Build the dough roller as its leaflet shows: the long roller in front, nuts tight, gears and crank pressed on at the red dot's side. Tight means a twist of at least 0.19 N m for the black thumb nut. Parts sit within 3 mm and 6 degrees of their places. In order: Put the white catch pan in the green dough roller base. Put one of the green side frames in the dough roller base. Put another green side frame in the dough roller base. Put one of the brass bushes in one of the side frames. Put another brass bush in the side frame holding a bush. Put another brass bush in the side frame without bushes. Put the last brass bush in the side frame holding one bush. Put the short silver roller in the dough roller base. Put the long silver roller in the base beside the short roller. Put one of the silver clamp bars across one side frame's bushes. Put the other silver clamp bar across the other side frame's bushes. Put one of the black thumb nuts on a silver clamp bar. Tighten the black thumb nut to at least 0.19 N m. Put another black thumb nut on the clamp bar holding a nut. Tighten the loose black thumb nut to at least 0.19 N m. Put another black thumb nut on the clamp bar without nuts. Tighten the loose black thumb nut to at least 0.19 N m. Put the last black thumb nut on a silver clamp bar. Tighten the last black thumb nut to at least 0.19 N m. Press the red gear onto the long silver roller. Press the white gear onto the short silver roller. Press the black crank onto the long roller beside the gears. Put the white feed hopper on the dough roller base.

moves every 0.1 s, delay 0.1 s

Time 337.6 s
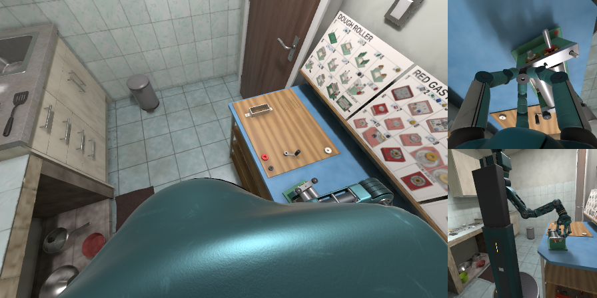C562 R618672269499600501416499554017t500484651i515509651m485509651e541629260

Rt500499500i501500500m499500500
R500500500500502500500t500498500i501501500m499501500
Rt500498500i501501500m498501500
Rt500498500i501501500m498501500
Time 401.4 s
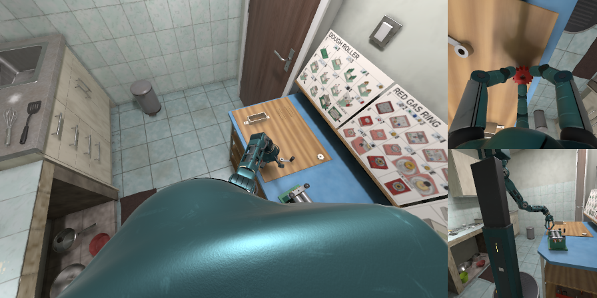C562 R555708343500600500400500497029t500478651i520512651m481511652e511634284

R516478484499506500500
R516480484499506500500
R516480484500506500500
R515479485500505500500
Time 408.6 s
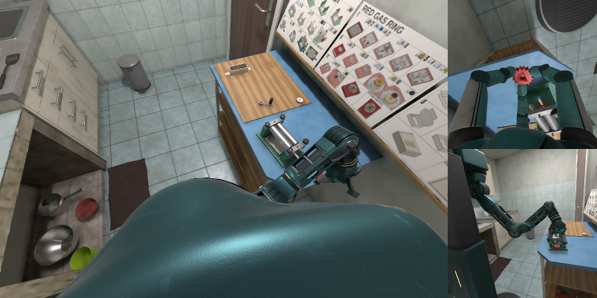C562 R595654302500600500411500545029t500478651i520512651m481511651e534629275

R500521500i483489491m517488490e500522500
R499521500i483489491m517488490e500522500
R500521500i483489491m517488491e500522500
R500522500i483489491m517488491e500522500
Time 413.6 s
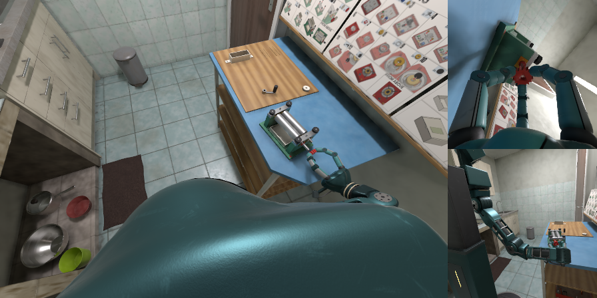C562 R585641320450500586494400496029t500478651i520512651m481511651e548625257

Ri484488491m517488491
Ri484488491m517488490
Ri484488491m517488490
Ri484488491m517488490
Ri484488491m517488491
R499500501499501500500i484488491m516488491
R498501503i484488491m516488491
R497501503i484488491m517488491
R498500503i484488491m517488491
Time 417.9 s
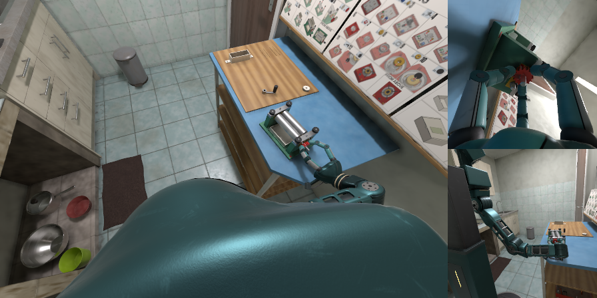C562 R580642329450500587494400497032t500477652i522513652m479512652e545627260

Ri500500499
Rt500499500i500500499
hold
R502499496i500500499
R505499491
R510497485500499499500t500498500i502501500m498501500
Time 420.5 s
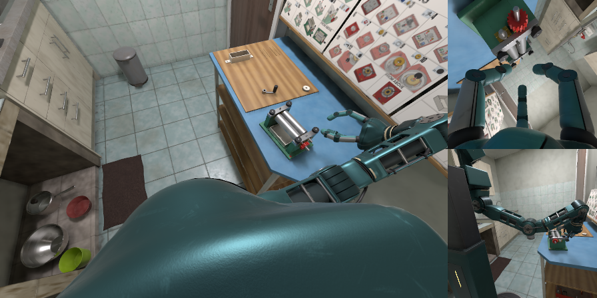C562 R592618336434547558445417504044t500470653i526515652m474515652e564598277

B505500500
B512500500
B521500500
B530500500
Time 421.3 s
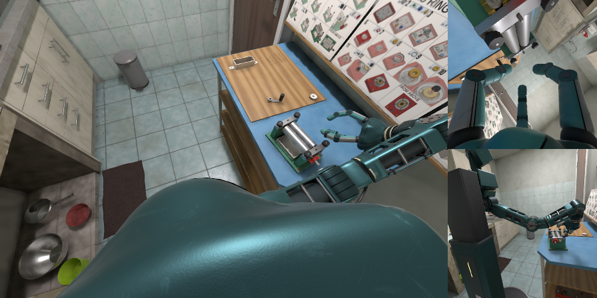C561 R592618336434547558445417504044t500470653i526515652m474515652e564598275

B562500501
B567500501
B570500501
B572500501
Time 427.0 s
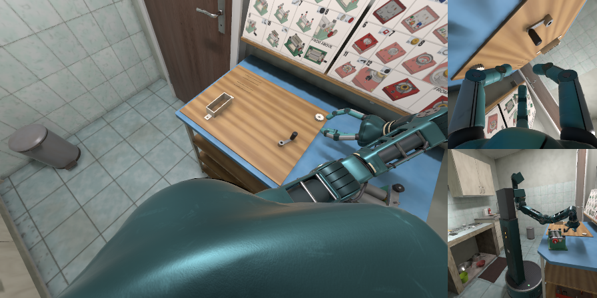C562 R593619338434553554439421503044t500470653i526515652m474515652e564596280

R505504515496491486500
R504504514496491486500
R504504514496491486500
R504504514496491487500
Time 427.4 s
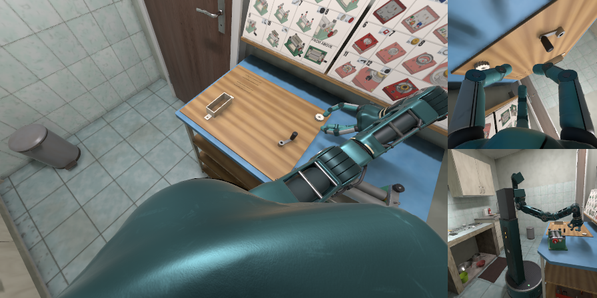C562 R595621344440568541424435498044t500470653i526515652m474515652e562590287

R504504514496491487500
R505504514496491486500
R504505515496491486500
R504504515496491486500
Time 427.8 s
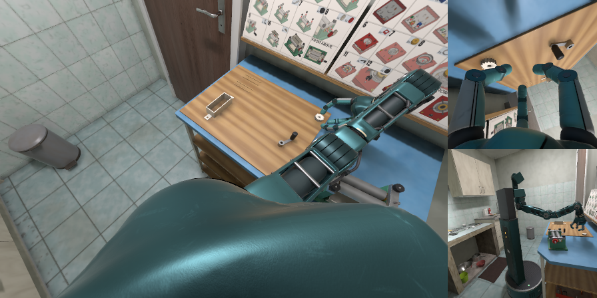C562 R597623349449581529414449490044t500470653i526515652m474515652e560586293

R504504514496490486500
R504504514496490486500
R504505514496491487500
R504505514496491487500
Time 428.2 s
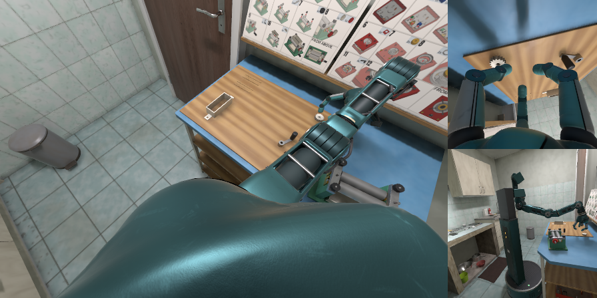C562 R599625355463591518408466480044t500470653i526515652m474515652e556584299

R504504514496491487500
R503504514496491486500
R504505514496491486500
R503506514496490486500
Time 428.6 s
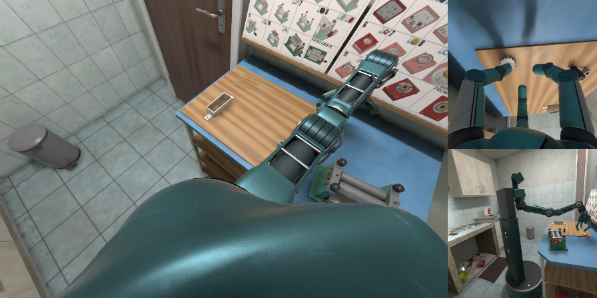C562 R601627360478597508407482470044t500470653i526515652m474515652e552583304

R504505514496491486500
R503504512497492489500
R502503509498494492500
R501501504499497495500
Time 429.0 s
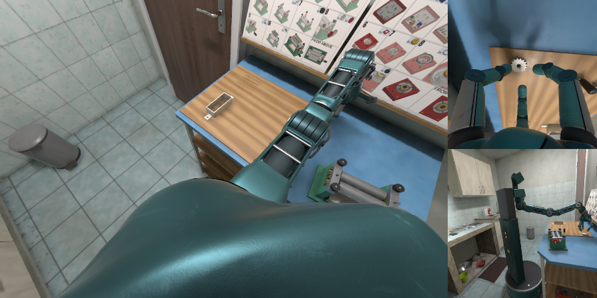C562 R603630365496600501409496458044t500470653i526515652m474515652e548584308

hold
R500500500
hold
hold
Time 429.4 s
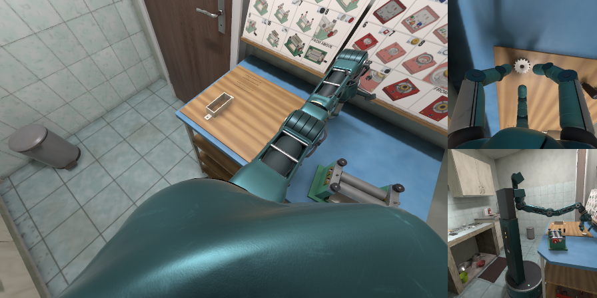C562 R604630367500600500410500456044t500470653i526515652m474515652e546585309

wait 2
R500504500
R500510500
R501519500
R501523500
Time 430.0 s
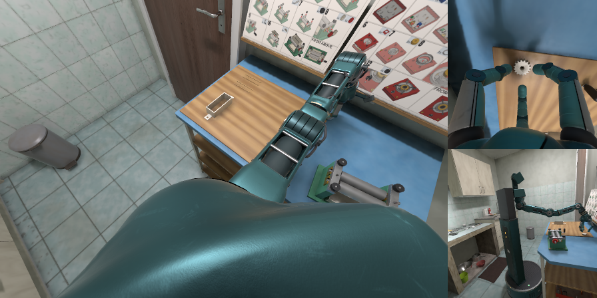C562 R604633367500600500410500456044t500470653i526515652m474515652e546585309

R500520500
R500513500
R500506500
hold
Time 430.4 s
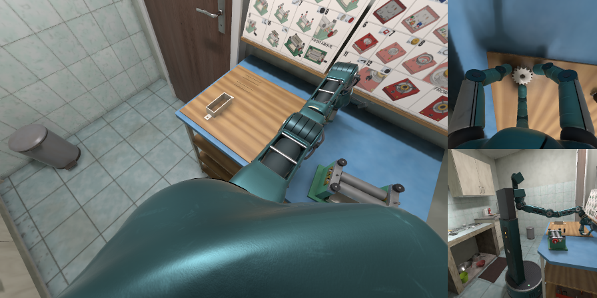C562 R604640366500600500410500456044t500470653i526515652m474515652e546587308

hold
Rt500503500i498499500m502499500
Rt500509500i493496500m507496500
R500500500t500512500i490494500m510494500
Rt500506500i491495500m509495500
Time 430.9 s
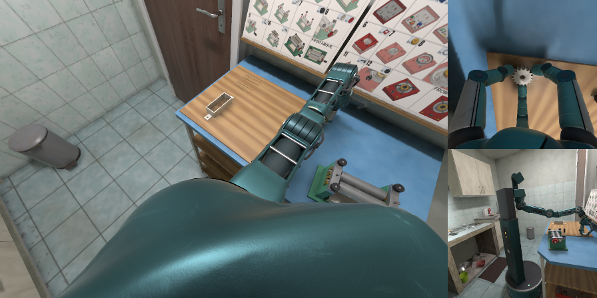C562 R604640367500600500410500456034t500476653i522513652m477513652e546587308

Rt500502499i499499499m501499499
Rt500507496i492495495m509495495
Rt500514493i484491491m516491491
Rt500517492i480488489m521488489
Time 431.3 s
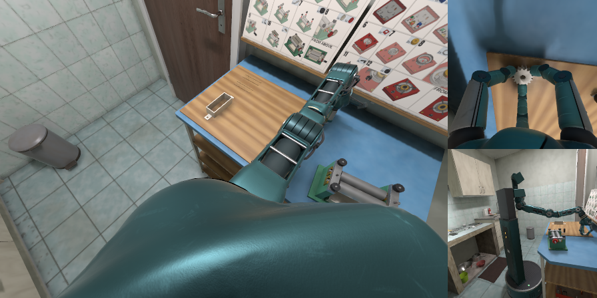C562 R604640366500600500410500456030t500478653i520512652m479512652e546587308

hold
hold
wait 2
R500496500
R500492500
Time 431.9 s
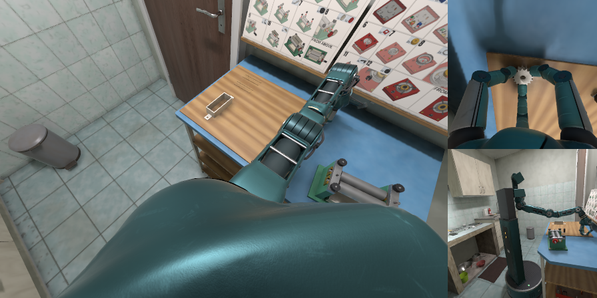C562 R604640366500600500410500456028t500479652i520511652m480512652e546587308

R500487500
R500484500
R500485500
R500489500
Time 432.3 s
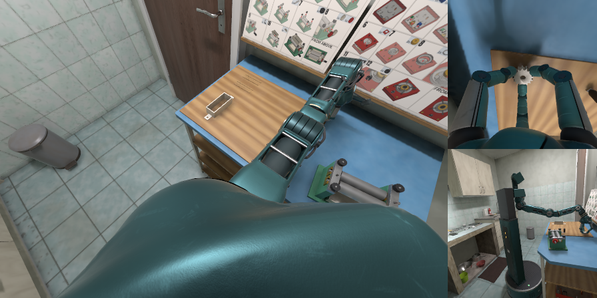C562 R604635367500600500410500456028t500479652i520511652m480512652e546586308

R499495500
hold
hold
hold
B500500503
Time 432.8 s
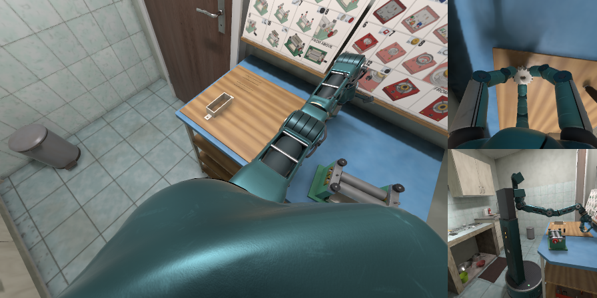C562 R604633367500600500410500456028t500479652i520511652m480512652e546585309

B500500513
B500500528
B500500544
R498499501 B500500557
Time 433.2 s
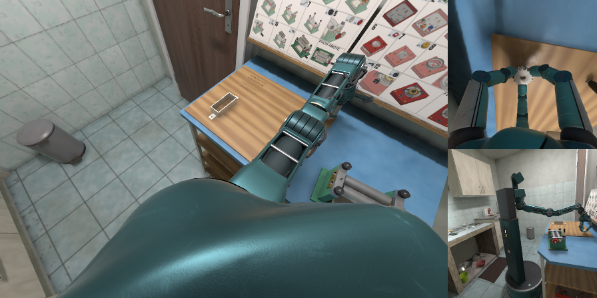C562 R604633367500600500410500456028t500479652i520511652m480512652e547585308

B500500567
R498499501 B500500573
B500500576
B500500576
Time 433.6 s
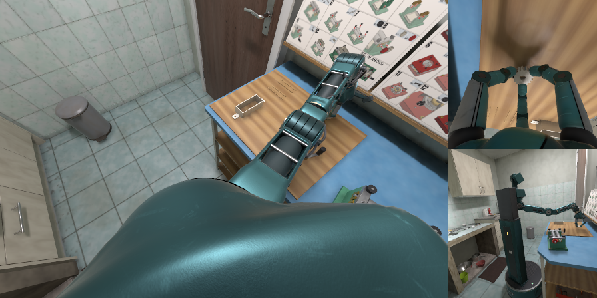C562 R604633367500600500410500456028t500479652i520511652m480512652e549585307

B500500573
B500500566
B500500555
R501500499 B500500542
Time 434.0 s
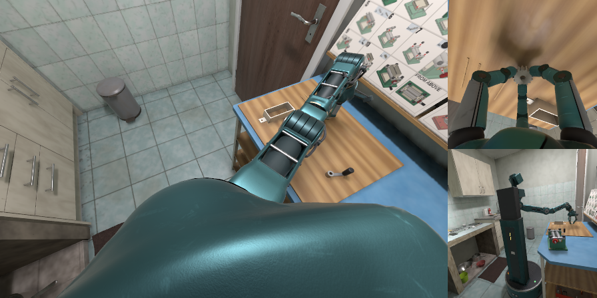C562 R604633367500600500410500456028t500479652i520511652m480512652e548585308

B500500529
B500500514
R502500498
hold
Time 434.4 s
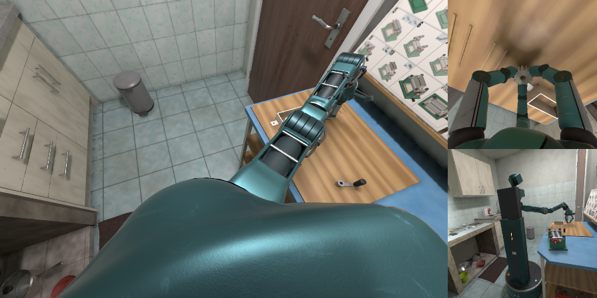C562 R604633367500600500410500456028t500479652i520511652m480512652e546585309

hold
hold
hold
hold
B497500500
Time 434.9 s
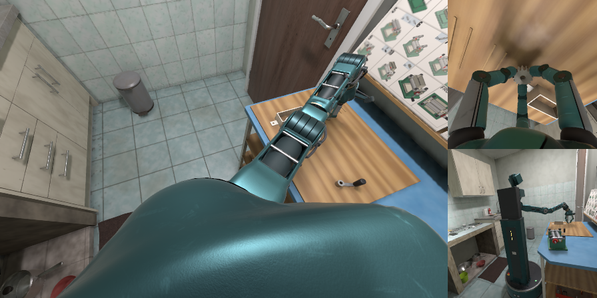C562 R604633366500600500410500456028t500479652i520511652m480512652e547585308

B492500500
B485500500
B477500500
B470500500
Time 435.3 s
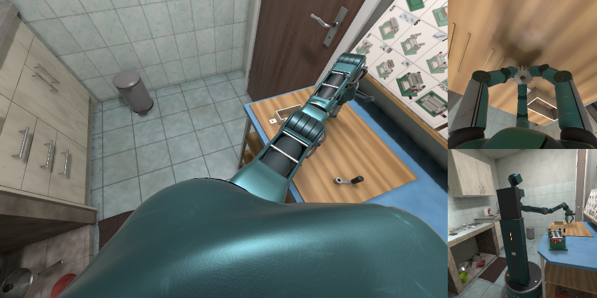C562 R604633366500600500410500456028t500479652i520511652m480512652e546585309

B464500500
B459500500
B453500499
B447500499
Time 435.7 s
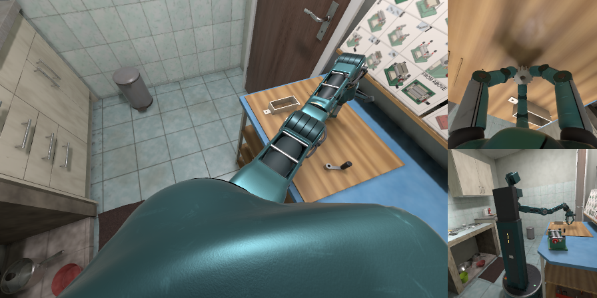C562 R604633366500600500410500456028t500479652i520511652m480512652e546585310

B442500499
B438500499
B434500499
B431500499
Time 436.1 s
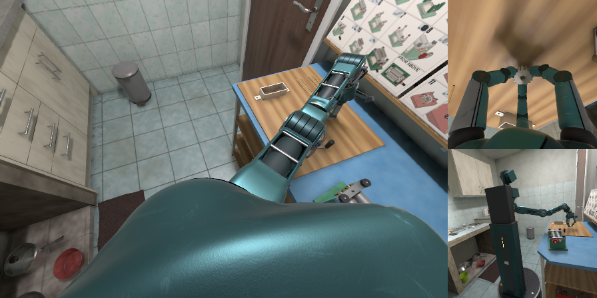C562 R604633366500600500410500456028t500479652i520511652m480512652e545585312

B428500499
B426500499
B424500499
B423500499
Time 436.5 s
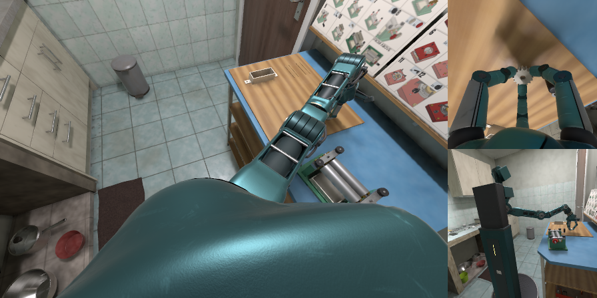C562 R604633366500600500410500456028t500479652i520511652m480512652e545585312

B423500499
B423500499
R500500500 B424500499
B426500499
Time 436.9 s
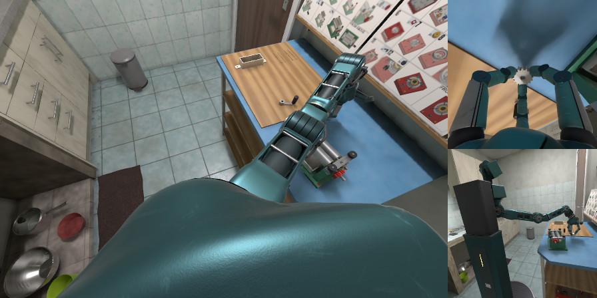C562 R604633366500600500410500456028t500479652i520511652m480512652e545585312

B428500499
B431500499
B434500499
B437500499
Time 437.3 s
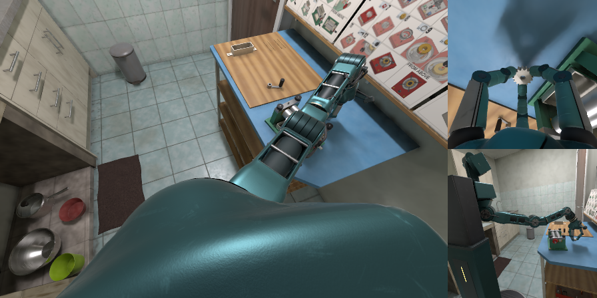C562 R604633366500600500410500456028t500479652i520511652m480512652e545585312

B442500500
B447500500
B453500500
B458500499
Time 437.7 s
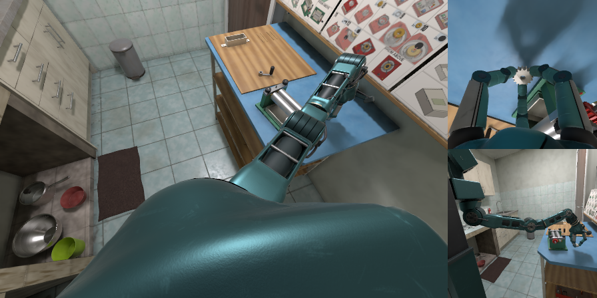C561 R604633367500600500410500456028t500479652i520511652m480512652e546585311

B464500499
B471500499
B478500500
B484500500
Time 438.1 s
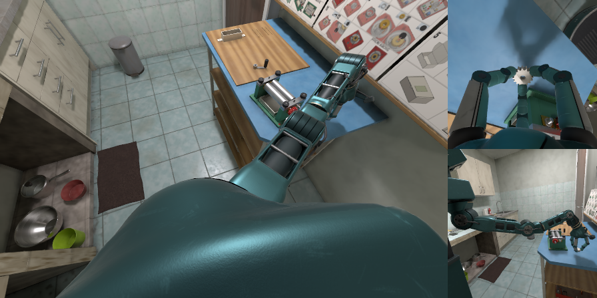C561 R604632367500600500410500456028t500479652i520511652m480512652e546585310

B491500500
hold
hold
hold
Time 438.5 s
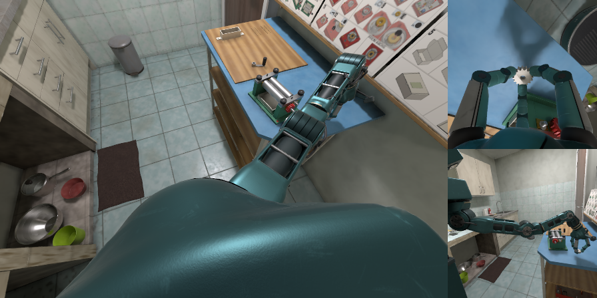C561 R604633366500600500410500456028t500479652i520511652m480512652e546585309

hold
hold
R499499499500502503500
R497499499501505506500
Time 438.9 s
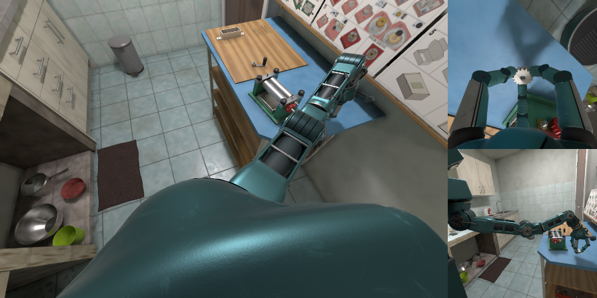C562 R604633366500600500410500456028t500479652i520511652m480512652e547585309

R496498498502508510500
R495498497502510513500
R495496496503512514500
R494496495504512514500
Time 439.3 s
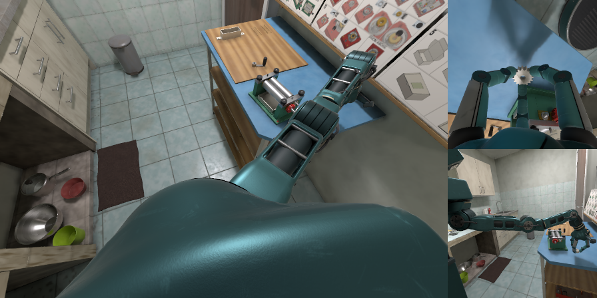C562 R602632366485599503407487467028t500479652i520511652m480512652e550577309

R493497495504512513500
R492497495504511512500
R492497495504511513500t500515494i480489489m521489489
R492498495504511513500
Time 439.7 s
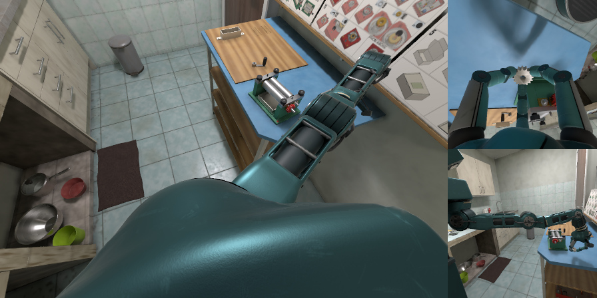C562 R599631364468594513406471481028t500479652i520511652m480512652e554570307

R493496495504512513500
R492498495503512513500
R493497495503512514500
R493497496504511514500
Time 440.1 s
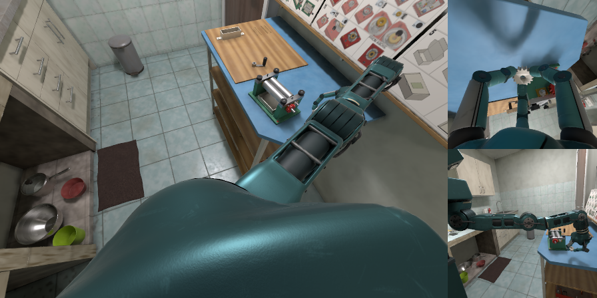C562 R595629363455586524411455495028t500479652i520511652m480512652e556571303

R493498496504511514500
R493498496503511514500
R493498496503511514500
R494498496503511514500
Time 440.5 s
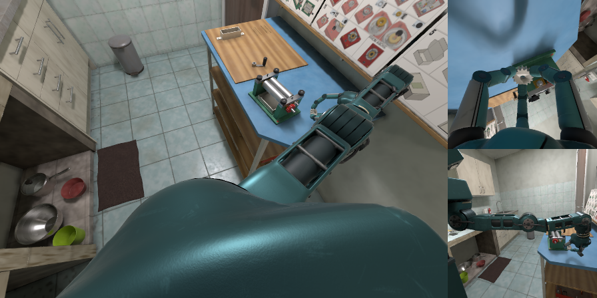C562 R592628361444574537422438506028t500479652i520511652m480512652e559571300

R494499497502510514500
R494497497502510514500e504505491
R494497497502510514500
R494500497502510515500
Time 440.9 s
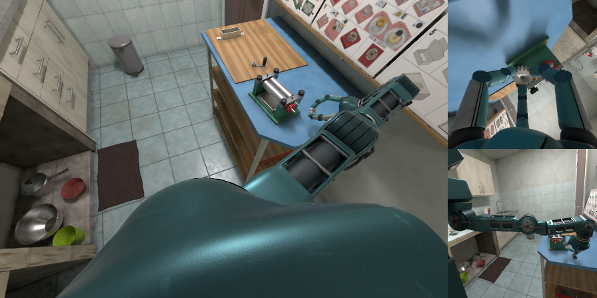C562 R590627361437561548437423514028t500479652i520511652m480512652e562572297

R495498498503510515500e503508491
R494499497503510515500e504517490
R494499497502510516500e502515490
R495498498502509516500e502508492
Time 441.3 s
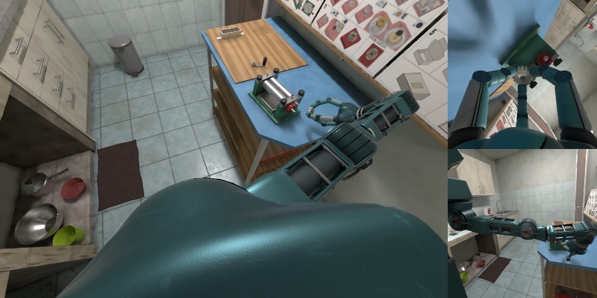C562 R587626360434545560458411519028t500479652i520511652m480512652e563578293

R495499498502509515500e503510492
R496498498502509515500e501511492
R495499498502508515500e501510492
R495500498502508515500
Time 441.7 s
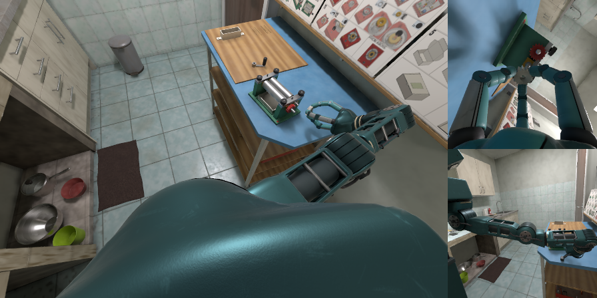C562 R586625360434528570480404521028t500479652i520511652m480512652e564582289

R495499498502509515500
R495499498502510515500
R493501498503510515500
R491502498503511515500
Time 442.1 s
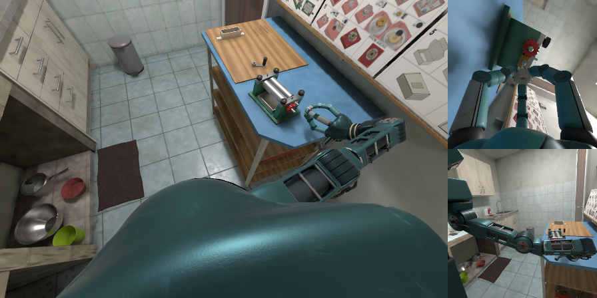C562 R584624359440513579504402519028t500479652i520511652m480512652e563592285

R489504502502510514500
R487505508502508511500
R488504513502504506500
R491502513
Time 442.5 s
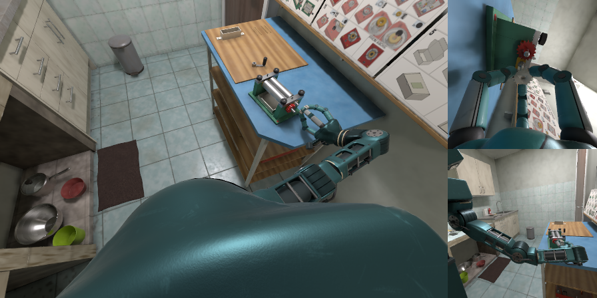C562 R579626362450500586523404514028t500479652i520511652m480512652e555607282

R495500508
R498499503500500500500
R500500500
hold
hold
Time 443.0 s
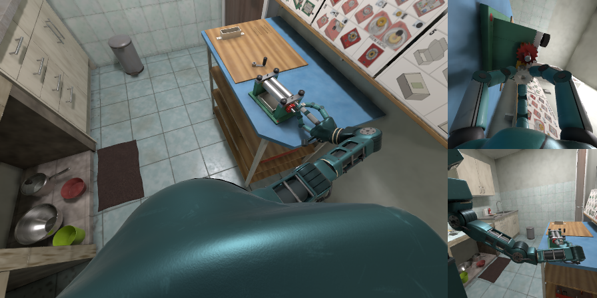C562 R578626364450500586524404514028t500479652i520511652m480512652e555607283

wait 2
R499500501
R499501502
R498501503
R498501503
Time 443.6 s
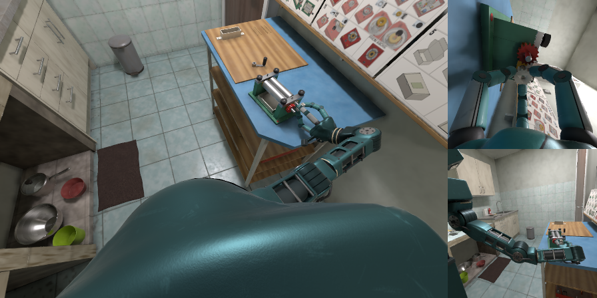C562 R578626365450500586524404514028t500479652i520511652m480512652e555607283

R498500503
R498500503
R498500503
R498500503
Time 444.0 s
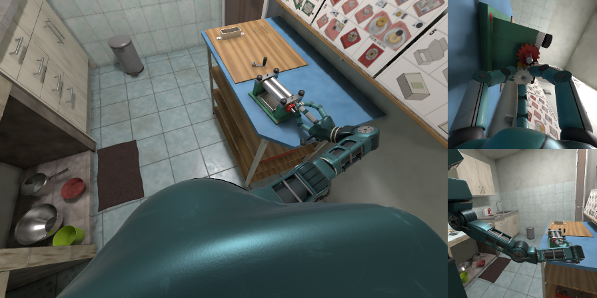C562 R577626366450500586524404514028t500479652i520511652m480512652e554607284

hold
hold
hold
R499500502
R497500504
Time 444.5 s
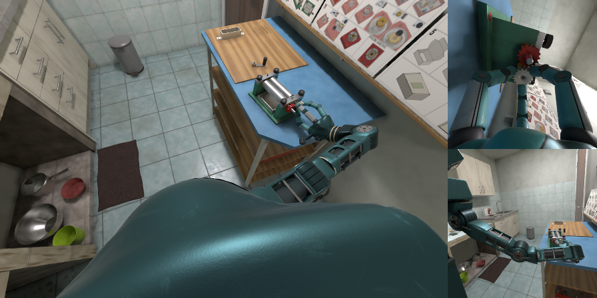C562 R577626367450500586524404514028t500479652i520511652m480512652e554607284

R497500505
R497500504
R498499504
R498500504
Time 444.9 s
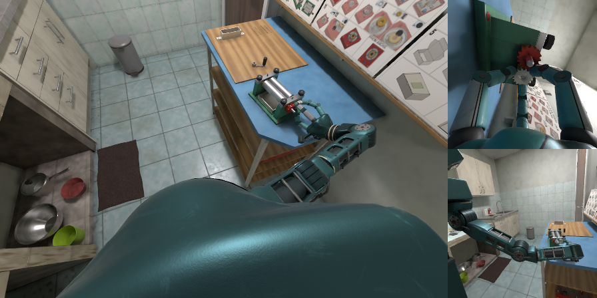C562 R576626368450500586524404514028t500479652i520511652m480512652e554607285

hold
hold
R500500500
R501500498
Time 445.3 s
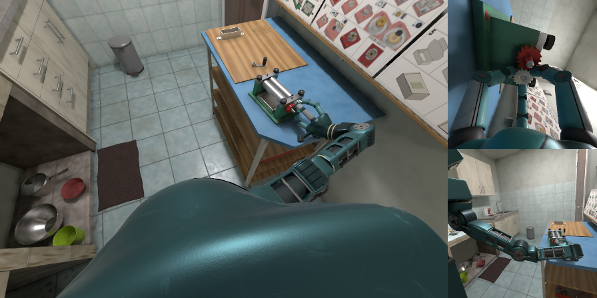C561 R575626369450500586524404514028t500479652i520511652m480512652e554607286

R502500497
R502500496
R502500496
hold
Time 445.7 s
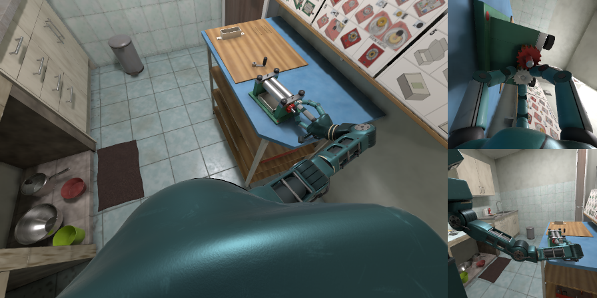C562 R576626368450500586524404514028t500479652i520511652m480512652e554607285

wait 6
Rt500508497i490494496m511494496
Rt500501500i499500500m501500500
Rt500499500i501500500m499500500
Rt500498499i501501499m499501499
